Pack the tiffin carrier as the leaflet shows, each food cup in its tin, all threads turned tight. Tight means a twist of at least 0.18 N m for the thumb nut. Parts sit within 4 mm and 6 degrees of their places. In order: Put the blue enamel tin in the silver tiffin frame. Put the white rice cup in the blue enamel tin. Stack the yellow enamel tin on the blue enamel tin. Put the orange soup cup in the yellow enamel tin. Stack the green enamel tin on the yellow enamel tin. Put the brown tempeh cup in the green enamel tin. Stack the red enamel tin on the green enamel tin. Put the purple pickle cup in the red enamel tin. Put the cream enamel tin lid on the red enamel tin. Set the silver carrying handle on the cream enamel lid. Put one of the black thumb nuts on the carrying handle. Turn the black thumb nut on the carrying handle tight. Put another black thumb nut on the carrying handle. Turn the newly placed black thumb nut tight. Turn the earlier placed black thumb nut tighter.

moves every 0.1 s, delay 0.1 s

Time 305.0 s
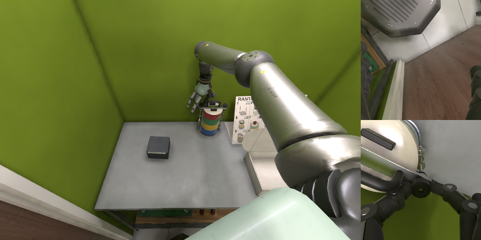C546 R532637414500600500415500447019t500480645i523582644m500517647r477578645e553548344 L445695234509597480447487416126t500576645i523426647m500426647r477426647e461622159 E476546

Rt500510496i500499500m500484494
R500498497500499500500t500503499m500494498
R500498497500498500500t500499500i500501500m500501500
R500498498500498499500i500501500
Rt500499500
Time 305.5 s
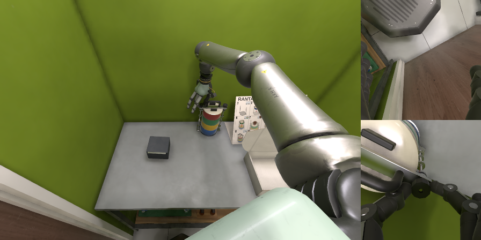C546 R532636414500600500416500446023t500479645i523582644m500520647r477578645e552548344 L445695234509597480447487416126t500576645i523426647m500426647r477426647e461622159 E476546

Rt500499500m500500499
Rt500497500m500502500
Rt500496500m500504500
Rm500503500
Rt500498500i500508495r500509495
R499499497i500514491r500516491
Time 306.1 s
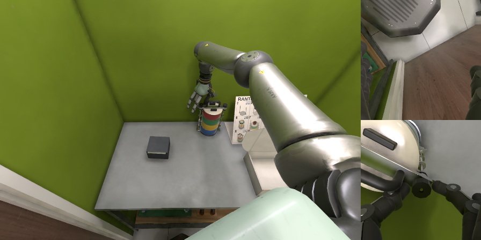C546 R532636414500600500416500446030t500475645i523582644m500523647r477578645e551548344 L445695234509597480447487416126t500576645i523426647m500426647r477426647e461622159 E476546

Ri500515490r500517490
Ri500511492r500512492
R500499498i500508493r500509493
Ri500506495r500507495
hold
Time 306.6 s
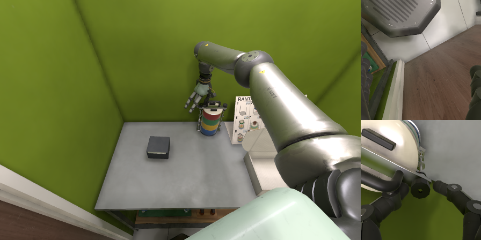C546 R531637414500600500416500446031t500475645i523599632m500523647r477598633e551548344 L445695234509597480447487416126t500576645i523426647m500426647r477426647e461622159 E476546

R500499498500497500500r500503497
R500499499500492500500
R500498499500480501500r500501499
R500498498500464501500r500504496
R500498498500454500500r500504496
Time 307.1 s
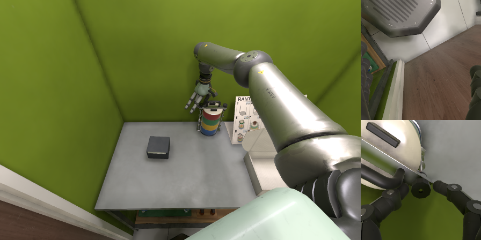C546 R531637414500600499430499428031t500475645i523602630m500523647r477599632e552546344 L445695234509597480447487416126t500576645i523426647m500426647r477426647e461622159 E476546

R500499498501452500500
R499499498501451500500r500502498
R500499498500451500500e497499500
R500499498500451500500
R500499499500451500500e497503501
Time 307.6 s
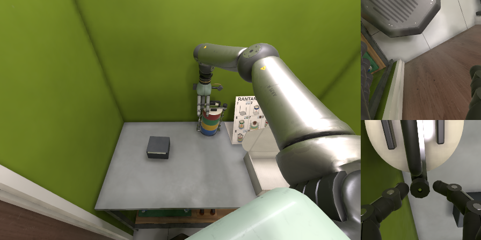C546 R531637414500600499514499401031t500475645i523602630m500523647r477599632e552543344 L445695234509597480447487416126t500576645i523426647m500426647r477426647e461622159 E476546

R500498499500457500500t500504500m500496500
R500499498500467500500t500505500m500494500e498503501
R499498498501480500500t500505500
Rt500502500m500494500
R500499498500501500500t500506498m500492497
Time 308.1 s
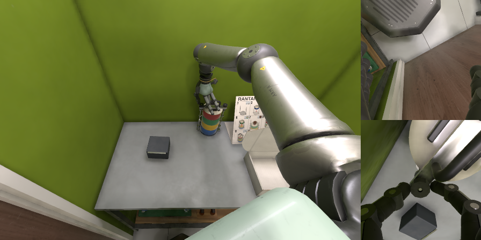C546 R531636414500600500568500427024t500478645i523602630m500519647r477599632e552543344 L445695234509597480447487416126t500576645i523426647m500426647r477426647e461622159 E476546

R500499498500505500500t500513495i500497503m500480492r500499500
R500499498500511500500t500519492i500493506m500473486r500496503
R500498498500519500500m500475488r500494504
R500498498500519500500t500519493i500493505m500474488r500496503
R500498498500510500500i500493505r500498502
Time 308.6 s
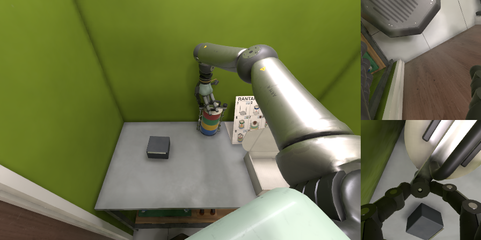C546 R531636414500600499552499414019t500480644i523596635m500517646r477591639e552545344 L445695234509597480447487416126t500576645i523426647m500426647r477426647e461622159 E476546

R500498498500503500500i500494504m500474488
Ri500493504
Ri500493504r500499500
Rt500517493i500493504m500475488r500498501
Ri500493504r500497502
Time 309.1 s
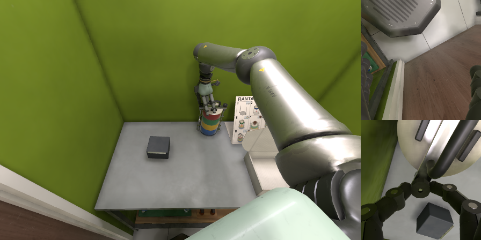C546 R532636414500600499547499412019t500480645i523586641m500517646r477589640e552545344 L445695234509597480447487416126t500576645i523426647m500426647r477426647e461622159 E476546

Rm500475489r500495503
hold
Rr500498501
Rm500476489r500499501
Ri500499500r500499500
R500498498500503500500r500499500
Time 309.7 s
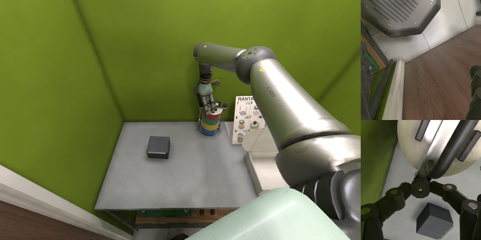C546 R532636414500600499547499412019t500480645i523580644m500517646r477585643e552545344 L445695234509597480447487416126t500576645i523426647m500426647r477426647e461622159 E476546

R500498498500514500500i500499500r500502499
R500498498500524500500i500498501r500499500
R500498497501519500500
R500498497t500516494r500500499
Rr500498501
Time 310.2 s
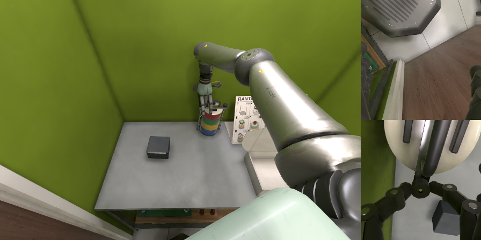C546 R532636414500600500524500403019t500480644i523578645m500517646r477582644e552546344 L445695234509597480447487416126t500576645i523426647m500426647r477426647e461622159 E476546

Rr500496502
R500498498500503500500
R500498498500514500500
R500498498500524500500
R500498498500519500500
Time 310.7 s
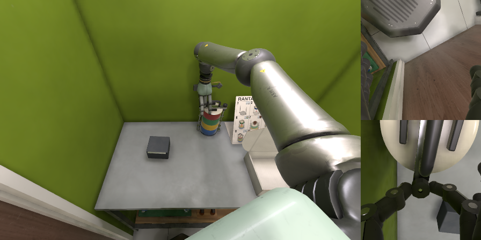C546 R532636414500600500510500401019t500480645i523577646m500517646r477579645e551547344 L445695234509597480447487416126t500576645i523426647m500426647r477426647e461622159 E476546

hold
hold
R500498498500523500500e497501501
R500498498500542500500
R500498498500532500500e497501501
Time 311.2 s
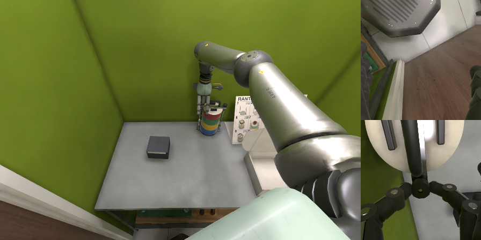C546 R532636414500600499477499403019t500481644i523577646m500517646r477578645e551548344 L445695234509597480447488416126t500576645i523426647m500426647r477426647e461622159 E476546

R500498498
hold
hold
R500498498500523500500e498501501
R500498498500543500500e498500500
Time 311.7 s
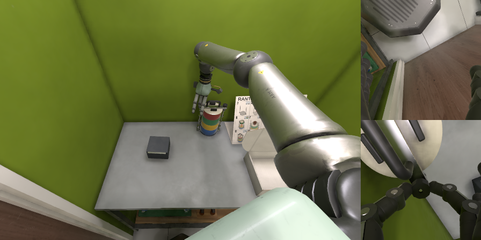C546 R532636414500600499456499410019t500481644i523577646m500517646r477578645e551548344 L445695234509597480447487416126t500576645i523426647m500426647r477426647e461622159 E476546

R500498498500532500500
R500498498
hold
R500498498501501500500
hold
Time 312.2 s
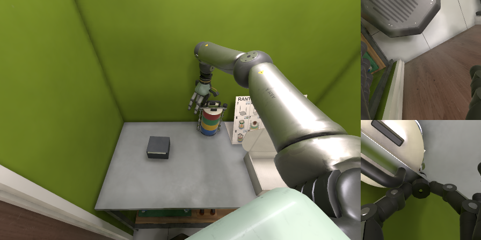C546 R532637414500600499427499432019t500481644i523577646m500517646r477578645e551548344 L445695234509597480447487416126t500576645i523426647m500426647r477426647e461622159 E476546

hold
R500498498500513499500
R500498498500524499500e495501501
R500498497500518500500m500477490r500499500
R500498497500507500500
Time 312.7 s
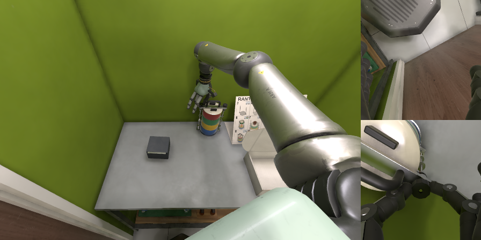C546 R532636414500600499414500449019t500481645i523577646m500517646r477578645e552547344 L445695234509597480447487416126t500576645i523426647m500426647r477426647e461622159 E476546

hold
hold
Rt500512496m500482493
R500498498500499500500t500504499m500494498
R500498498500498500500t500499500m500501500
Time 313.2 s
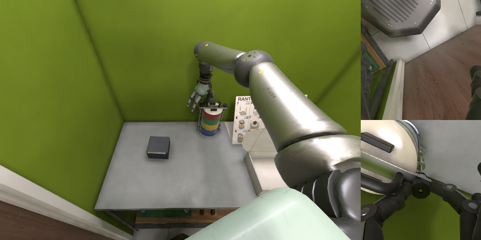C546 R532636414500600499413500451019t500480645i523577646m500517646r477577645e551548344 L445695234509597480447487416126t500576645i523426647m500426647r477426647e461622159 E476546

hold
Rt500499500
Rt500499500m500500499
Rt500497500m500502500
Rt500496500m500503500
Rt500496500m500503500
R500499498500499500500m500501500
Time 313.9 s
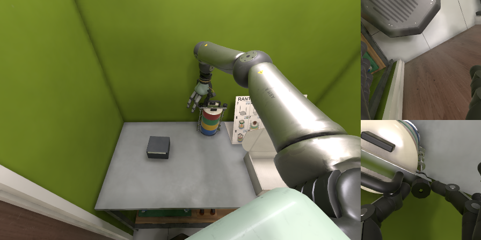C546 R532636414500600499414500450028t500476645i523577646m500522647r477577645e550548344 L445695234509597480447487416126t500576645i523426647m500426647r477426647e461622159 E476546

R500499498500494500500t500500499
R500499498501486500500t500501500i500505498r500505498
R500499498501472500500i500514492m500501500r500513493
R500498498500458500500i500517489r500514492
R500498498500451500500i500517489r500514492
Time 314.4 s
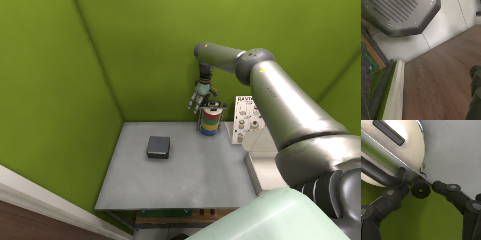C546 R531636414500600499441500420029t500476645i523588640m500523647r477587640e551546344 L445695234509597480447487416126t500576645i523426647m500426647r477426647e461622159 E476546

R500499498500450500500i500512491r500512491
R500499498500450500500i500508494r500510492e500498501
R499499498500450500500i500504497r500505496
R500499499500450500500i500503497e497502501
R500498499500451500500t500502500i500503497m500498500r500506495
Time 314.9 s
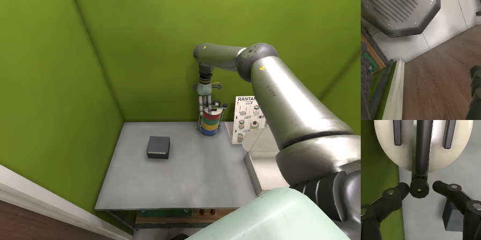C546 R531636414500600499531499405030t500476645i523601631m500523647r477599633e552543344 L445695234509597480447487416126t500576645i523426647m500426647r477426647e461622159 E476546

R500499498500462500500t500505500i500502498m500495500e499502501
R499498498500472500500
R500499498500486500500t500499500m500495500r500501499
R500499498500498500500t500501500m500499500
R500499497500504500500t500509497i500498502m500488496r500499501
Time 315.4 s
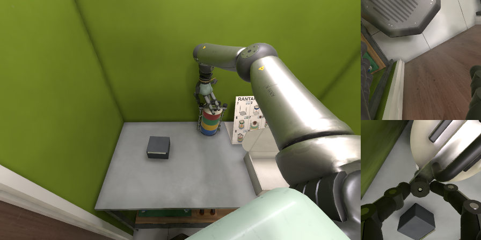C546 R532636414500600499567499426024t500477645i523602629m500518647r477602629e552543344 L445695234509597480447487416126t500576645i523426647m500426647r477426647e461622159 E476546

R500499498500508500500t500518493i500494505m500477490r500496504
R500499498500515500500t500522491m500470485r500494505
R500498498501521500500i500494505m500473486r500493506
R500498498501515500500i500494505r500494505
R501498498500506500500t500520492i500493505r500494505
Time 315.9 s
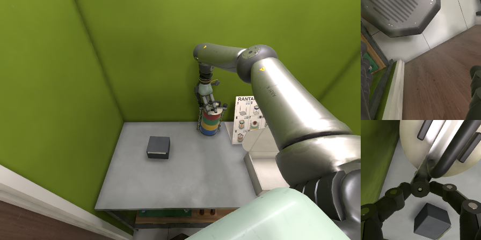C546 R531636414500600500547500412019t500480645i523596635m500517646r477596635e552544344 L445695234509597480447487416126t500576645i523426647m500426647r477426647e461622159 E476546

Ri500493505m500473487r500494505
hold
R501498498500502500500i500494503m500474488r500497502
R502498498500514500500t500519492
R502498498501524500500
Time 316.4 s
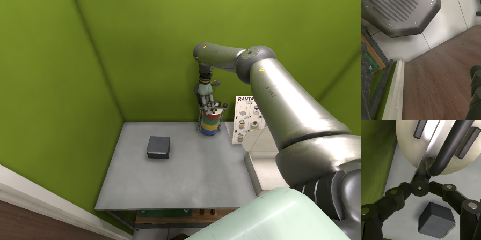C546 R531636414500600499538499408019t500480645i523585642m500516646r477588641e551545344 L445695234509597480447488416126t500576645i523426647m500426647r477426647e461622159 E476546

R501498498501518500500i500494503m500475488r500501499
R501498498500508500500
Rt500519493i500494503
hold
R500499498500502500500
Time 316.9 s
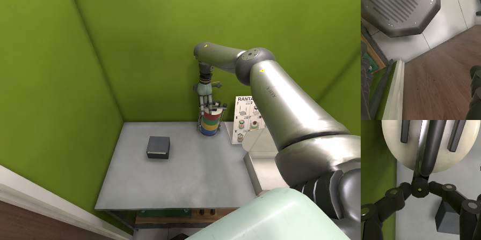C546 R532636414500600500523500403019t500480645i523579645m500516646r477584643e552546344 L445695234509597480447487416126t500576645i523426647m500426647r477426647e461622159 E476546

R500499498500514500500
R500498498500524500500
R500499497500518500500t500518493m500476489
hold
R500498498500502500500t500517493m500477489
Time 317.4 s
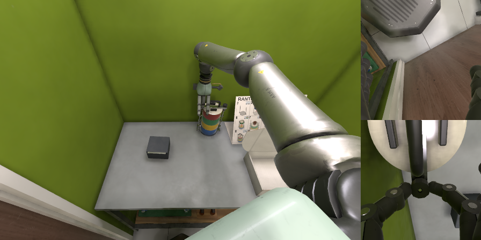C546 R532636414500600499499499400019t500480645i523578645m500516646r477584643e551547344 L445695234509597480447487416126t500576645i523426647m500426647r477426647e461622159 E476546

hold
hold
R500499497501523500500
R500499497500542500500e499502500
R500498498500532500500
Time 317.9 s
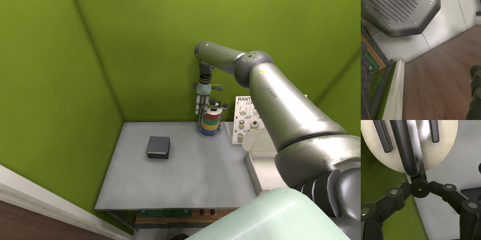C546 R531636414500600500468499405019t500480645i523578645m500516646r477584643e551548344 L445695234509597480447487416126t500576645i523426647m500426647r477426647e461622159 E476546

R500498498
hold
hold
R500499498500523500500e495503500
R500498498500543500500e495502499
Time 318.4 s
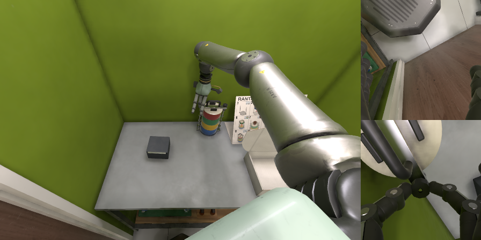C546 R532636414500600500447500415019t500480645i523578645m500517646r477584643e551548344 L445695234509597480447487416126t500576645i523426647m500426647r477426647e461622159 E476546

R500498498500532500500
R499498498500512500500m500475489
hold
hold
Rt500508497m500487495r500502499
R499499498501499500500t500501500m500499500r500501500
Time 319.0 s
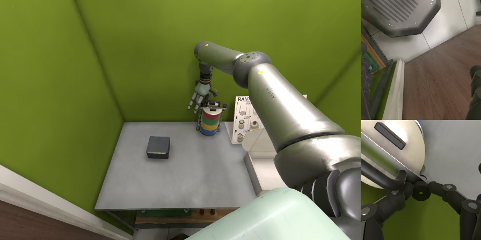C546 R532636414500600499425500433017t500481644i523578645m500516646r477584643e550548344 L445695234509597480447487416126t500576645i523426647m500426647r477426647e461622159 E476546

R499499498501498500500t500499500m500501500
R499498498500498500500
Rt500500499m500501500r500499500
R499499498500498500500t500499500i500502499m500501500r500501500
Rt500495500i500506497m500505500r500503498
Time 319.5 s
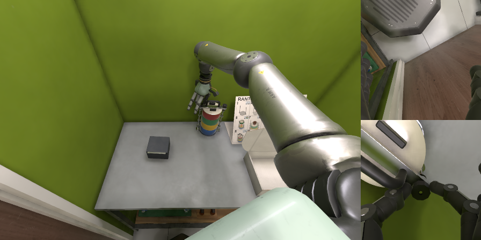C546 R531636414500600500427500431022t500479644i523578645m500519646r477584643e551548344 L445695234509597480447487416126t500576645i523426647m500426647r477426647e461622159 E476546

Rt500492500i500514492m500508500r500511493
R500499498t500492500i500514492m500507500r500511492
Rt500496500i500513491m500504500r500510493
Rt500502500i500513490m500498500r500510492
R499499500500495500500i500509493m500495499
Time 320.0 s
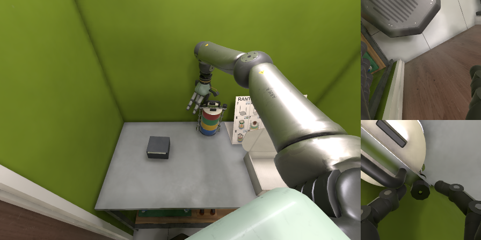C546 R531636414500600500428500430037t500471645i523594636m500526646r477594636e551548344 L445695234509597480447487416126t500576645i523426647m500426647r477426647e461622159 E476546

R498499501500486500500t500509498i500502499m500486496r500504496
R498499500500470500500t500501500i500503498m500499500r500503497
R500498499501455500500t500503500i500501499m500496500
R501498498501448500500t500499501i500502498m500505502
R501499498500446500500t500499501
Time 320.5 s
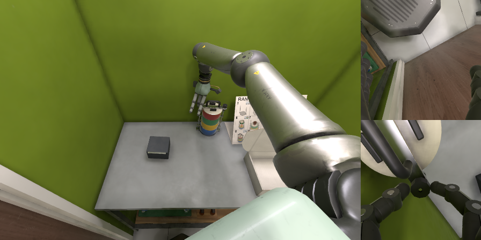C546 R531636415500600500473500404025t500476644i523601630m500520646r477598633e551545344 L445695234509597480447488416126t500576645i523426647m500426647r477426647e461622159 E476546

R500499498500445500500e497500500
R499499498500448500500t500501500m500499500r500504496
R500499498500459500500t500505500m500495500e498501500
R500498498500472500500
R500499498501486500500t500505500m500495500e498504499
